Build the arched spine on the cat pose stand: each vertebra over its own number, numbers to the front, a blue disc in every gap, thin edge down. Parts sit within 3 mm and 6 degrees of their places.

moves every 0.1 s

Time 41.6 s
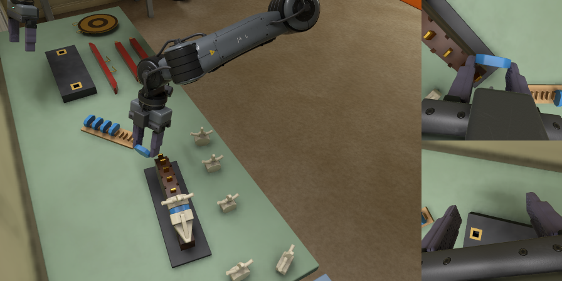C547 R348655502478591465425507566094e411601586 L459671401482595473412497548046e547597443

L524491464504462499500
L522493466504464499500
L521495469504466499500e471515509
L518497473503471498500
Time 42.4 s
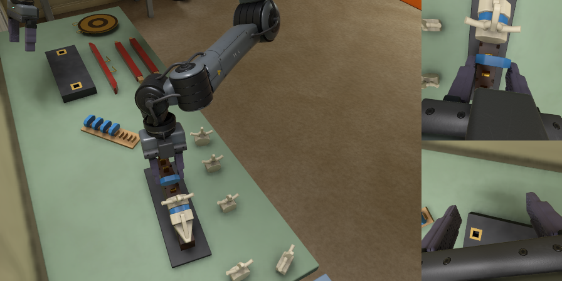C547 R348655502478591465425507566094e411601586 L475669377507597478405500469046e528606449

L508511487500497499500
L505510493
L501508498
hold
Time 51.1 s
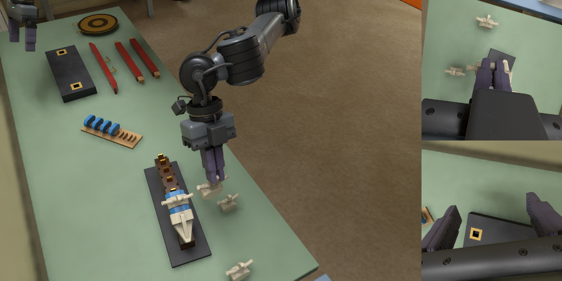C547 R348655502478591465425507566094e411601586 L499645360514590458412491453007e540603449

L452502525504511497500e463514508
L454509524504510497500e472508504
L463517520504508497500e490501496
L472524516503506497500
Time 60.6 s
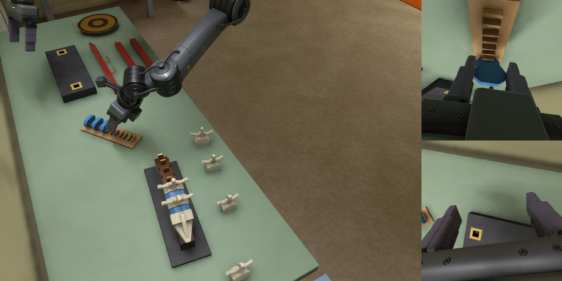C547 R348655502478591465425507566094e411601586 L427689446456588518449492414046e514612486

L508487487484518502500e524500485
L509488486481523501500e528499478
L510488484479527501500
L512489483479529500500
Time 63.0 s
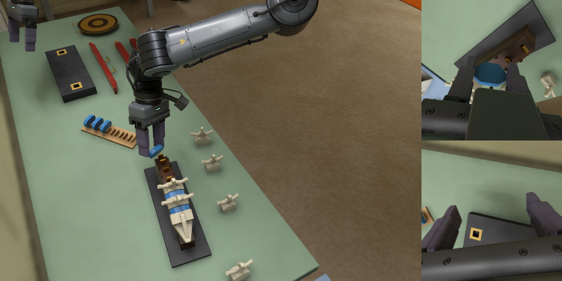C547 R348655502478591465425507566094e411601586 L463667398499594465560528575046e539582418

L514497483499528482500
L513498484500524484500
L512499485501521486500
L512500485501517489500
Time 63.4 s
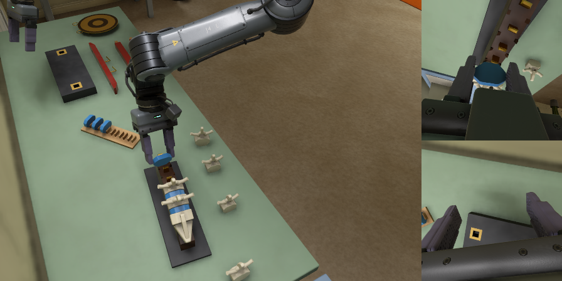C547 R348655502478591465425507566094e411601586 L468666391508593464587512549046e535578414

L511502484501512492500
L510507486500507495500
L507510489500504497500
L504510494
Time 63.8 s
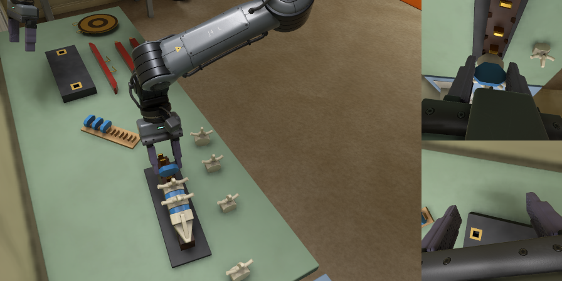C547 R348655502478591465425507566094e411601586 L474669384512592463594500533046e535576412

L501507497
hold
L500501500
hold
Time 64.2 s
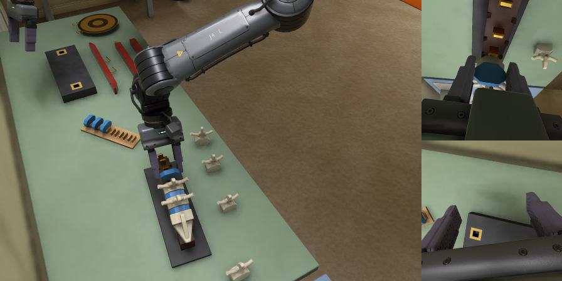C547 R348655502478591465425507566094e411601586 L474671383512592463595500533046e536576412

hold
L500503499
L501506499
L501509499
L501510498
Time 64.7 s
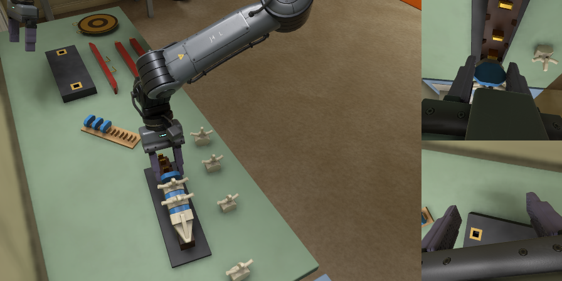C547 R348655502478591465425507566094e411601586 L474674383513592463594500533046e535577413

L500509498
L500507500
L500505501
L501503500
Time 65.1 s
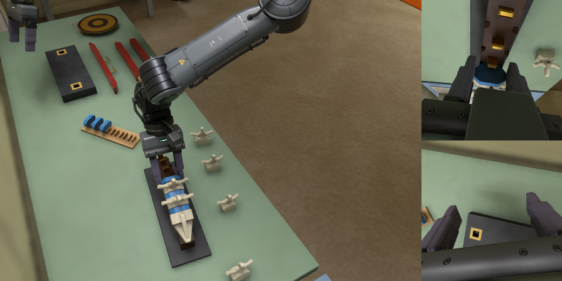C547 R348655502478591465425507566094e411601586 L474677383512592463594500533046e535578413

hold
hold
L500500500
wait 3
L500500500500500500510
hold
hold
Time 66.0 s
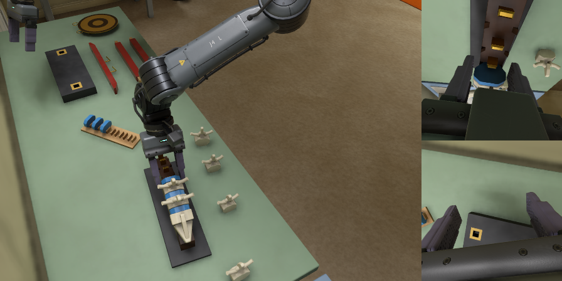C547 R348655502478591465425507566094e411601586 L474677383512592463594500533051e535578413

hold
L500499500
L500496501
L499490502
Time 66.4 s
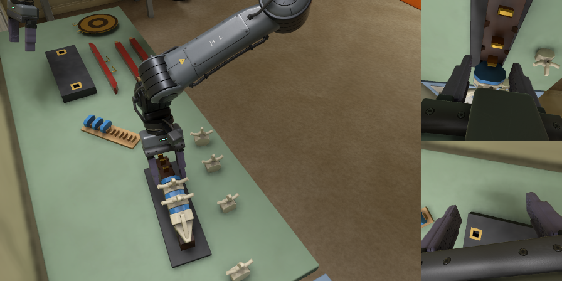C547 R348655502478591465425507566094e411601586 L474676383512592463594500533056e535577413

L499483504
L500479509
L503482519500501501500
L508488529500503502516
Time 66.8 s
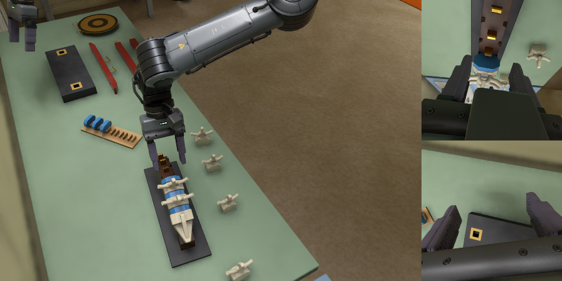C547 R348655502478591465425507566094e411601586 L475667389510592463595502531056e538576413

L513493539500504504500
L515498545500505505500
L516502548500505504500
L517504548501504502500
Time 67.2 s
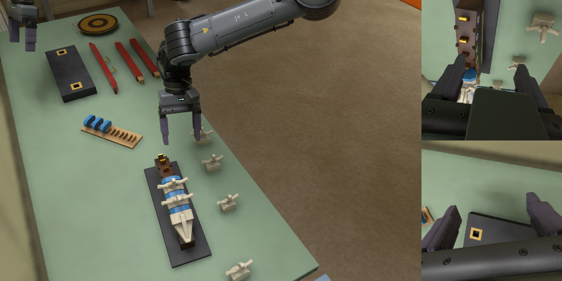C547 R348655502478591465425507566094e411601586 L482667409502593462597508525072e550573417

L518506547501504500500
L518510546502504498500
L518513546502504497500
L516516542502503496500
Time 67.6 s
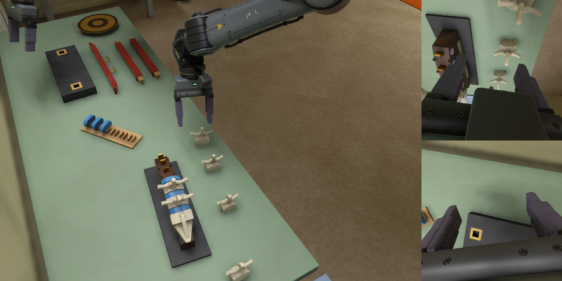C547 R348655502478591465425507566094e411601586 L489671428503593464598505520072e556573421

L514518534502502496500
L510519524502502497500
L505516512
L502511504
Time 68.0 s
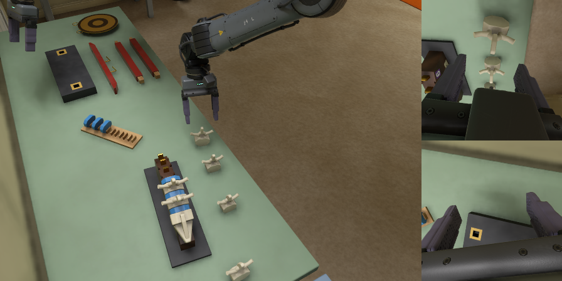C547 R348655502478591465425507566094e411601586 L493679439506594466599500517072e553576421

hold
L500501500
hold
hold
L500504500500500500460
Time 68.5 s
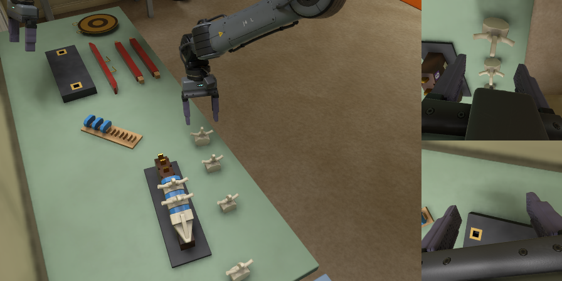C547 R348655502478591465425507566094e411601586 L493680439506594466599500517072e552576420

L500509499500500500460
L499514500500500500460
L500517500
L500516500
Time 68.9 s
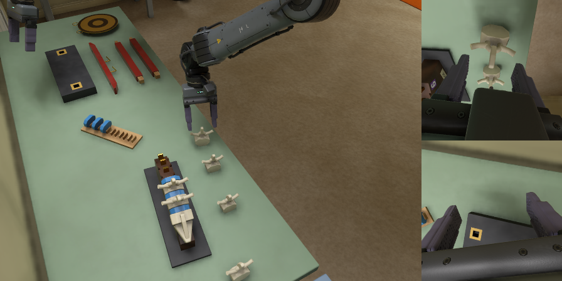C547 R348655502478591465425507566094e411601586 L493686439506594466599499517056e548577419

L500512500500500501460
L500508500
L500505500
hold
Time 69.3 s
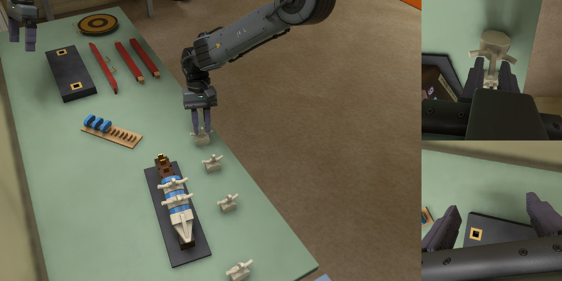C547 R348655502478591465425507566094e411601586 L493690439506594466599500517024e546578419

hold
L500500500500500500476
hold
hold
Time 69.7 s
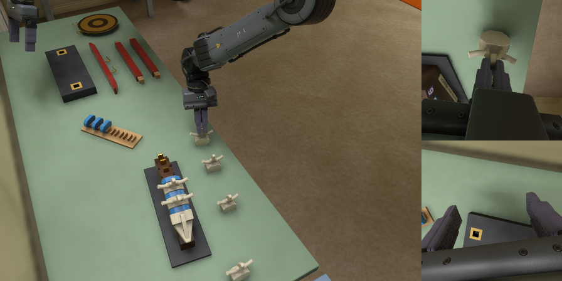C547 R348655502478591465425507566094e411601586 L493690439506594466599500517007e546579419

hold
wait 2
L500496500
L500492500
L500485498e506494499
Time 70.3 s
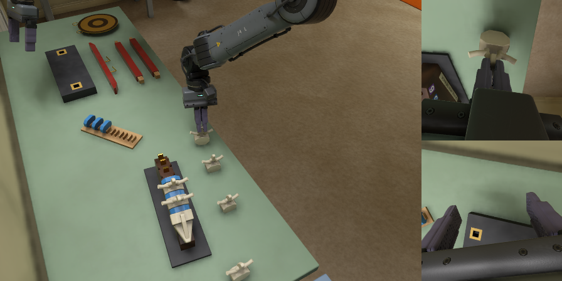C547 R348655502478591465425507566094e411601586 L493688439506594466599500517007e547578419

L498478495
L495472486499499502500
L491468477499498504500
L488467468499497504500
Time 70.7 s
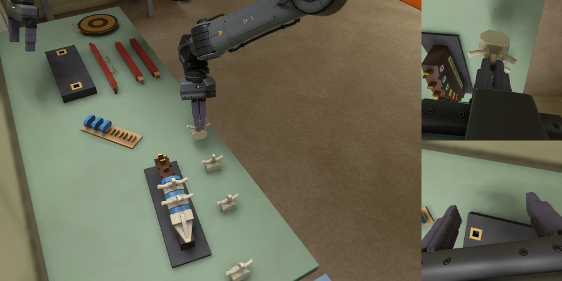C547 R348655502478591465425507566094e411601586 L491676433503594465598504519007e553572419

L486469463500497504500
L486473460500497503500e499493495
L486476457500496501500
L484478456501496500500
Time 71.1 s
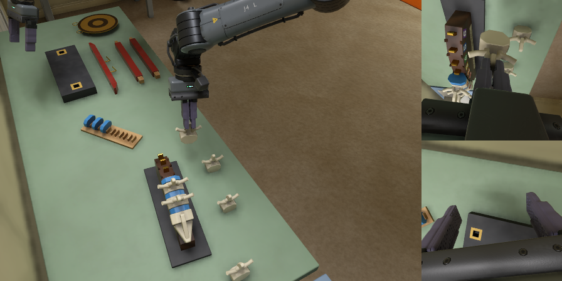C547 R348655502478591465425507566094e411601586 L485663415500594465597508524007e554569417

L485481456502496498500
L486484455502496497500
L486487456502496496500e473493482
L487491459502496496500e471487479
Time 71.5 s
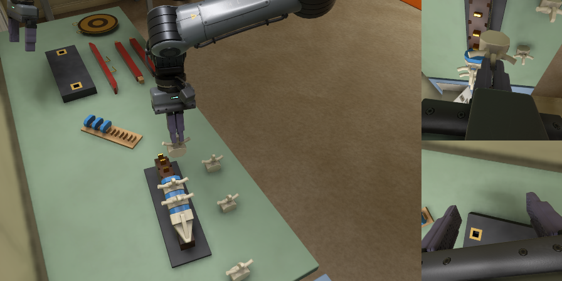C547 R348655502478591465425507566094e411601586 L478656395506595469595504530007e544568411

L488495464502497496500e474486481
L493504475e482493489
L496510484500499499500
L499511493
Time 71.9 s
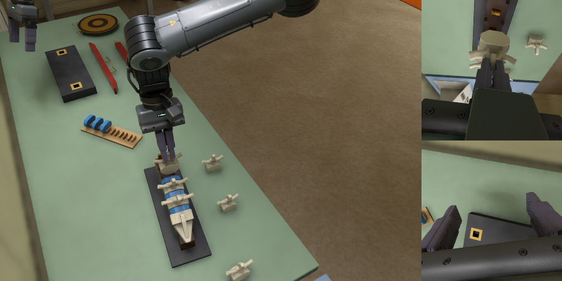C547 R348655502478591465425507566094e411601586 L475657383511595471594499533007e536565405

L499507497
L500504500
hold
hold
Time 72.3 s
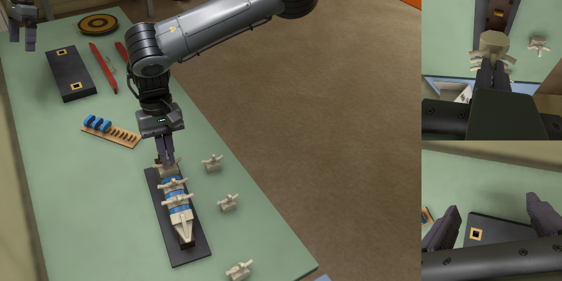C547 R348655502478591465425507566094e411601586 L474659383511595471594500533007e535566406

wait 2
L501502499
L501504498499501501500
L501505499
L500505500
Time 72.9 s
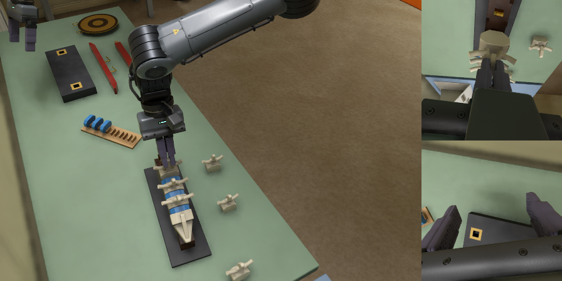C547 R348655502478591465425507566094e411601586 L475661382510595470595500532007e536566406

L499505500
L499505500
L500506501
L500506500
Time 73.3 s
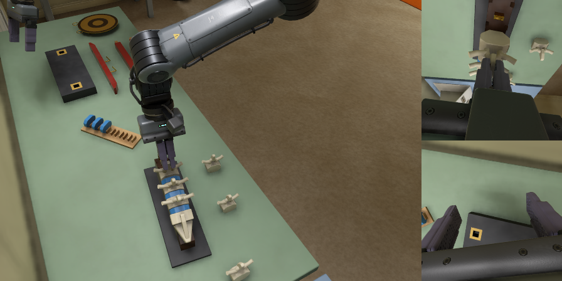C547 R348655502478591465425507566094e411601586 L474663382510595470595501532007e536567406

L500505500
L500504500
L500503500
hold
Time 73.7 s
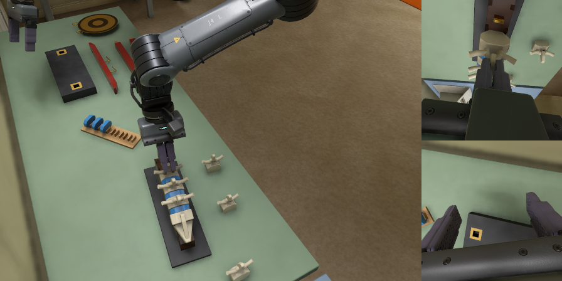C547 R348655502478591465425507566094e411601586 L474665382510595470595500532007e536567407

hold
L500500500
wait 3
L500500500500500500517
hold
hold
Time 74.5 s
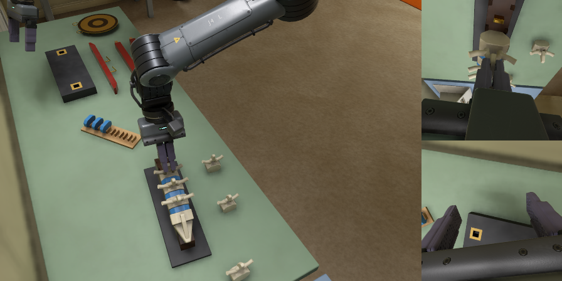C547 R348655502478591465425507566094e411601586 L474665382510595470595501532013e536567407

hold
hold
hold
L500499500
L500495500
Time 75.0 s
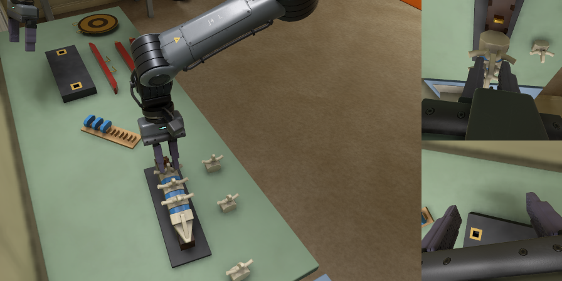C547 R348655502478591465425507566094e411601586 L474664382510595470595501532024e536567407

L501489500
L500482500
L496480504
L488487513500499502500
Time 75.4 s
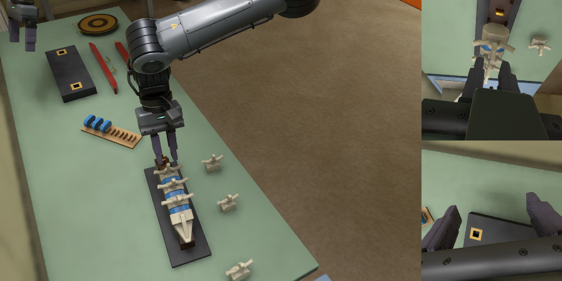C547 R348655502478591465425507566094e411601586 L473657384509595470595501532024e536565406

L480495523500497505500
L475501530500494510500
L472504532500492513540
L472506533501491514500
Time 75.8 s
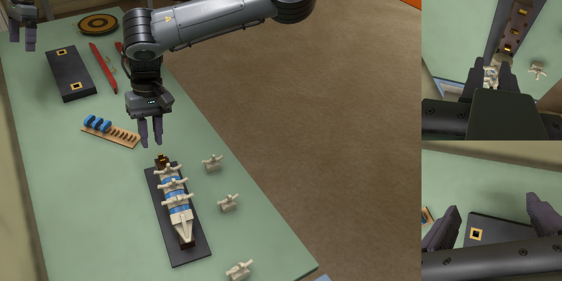C547 R348655502478591465425507566094e411601586 L462658397497595470590516542024e535569407

L470508534503490515500
L470510535505490515500
L469511536506489515500
L470511536508489513500e497514509
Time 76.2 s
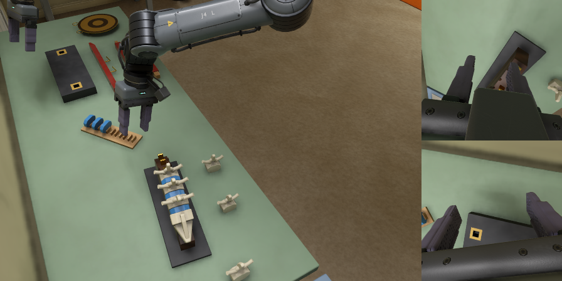C547 R348655502478591465425507566094e411601586 L448662413480595476576530558055e535576412

L471513536510490512500e493514509
L471514535511490511500
L472515536512490509500
L472515535514490508500
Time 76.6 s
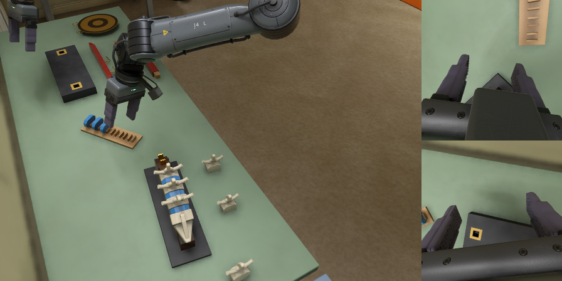C547 R348655502478591465425507566094e411601586 L437668427470594487562530572064e531583417

L474516534515490506500
L476518533515491505500
L477519532516492504500
L479520529516492502500
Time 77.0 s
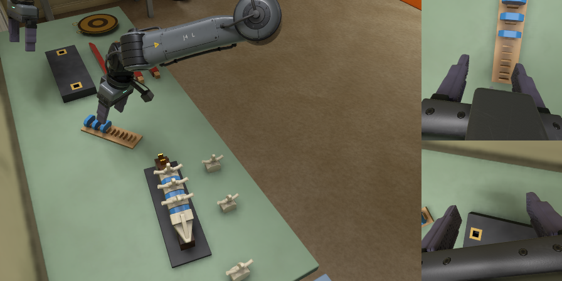C547 R348655502478591465425507566094e411601586 L425677443463593507548513587064e525592424

L481522526514493501500
L484525522511496500500
L489524515507497500500
L494518507
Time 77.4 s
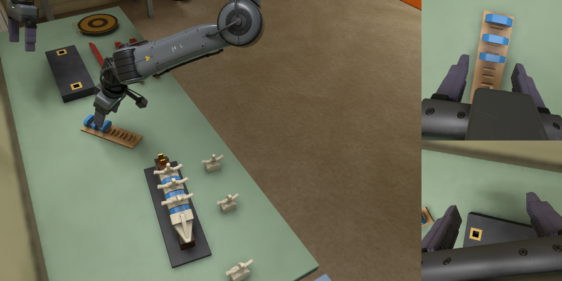C547 R348655502478591465425507566094e411601586 L418687452462591517542500591064e517598430

L500512502
L500506500
hold
hold
hold
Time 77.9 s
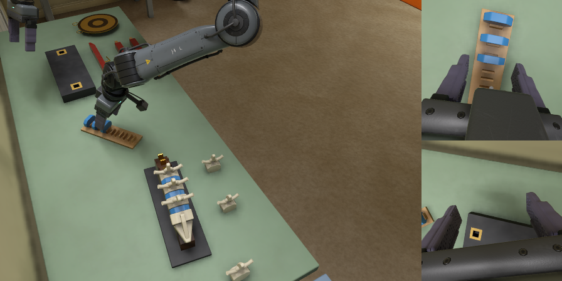C547 R348655502478591465425507566094e411601586 L418690452462591517542500591064e516599431

L501504499500501500496
L501508500
L500513500e495500501
L500517500501500500500
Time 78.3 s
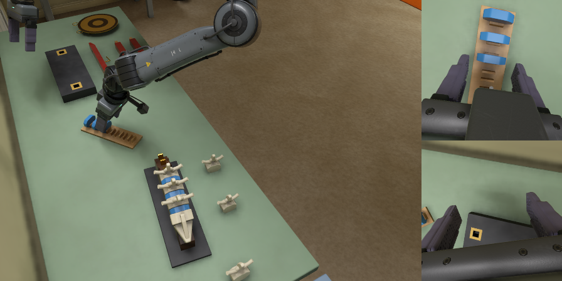C547 R348655502478591465425507566094e411601586 L419693452462591518542500591060e514599432

L500515500
L501512501
L501509500
L499505500
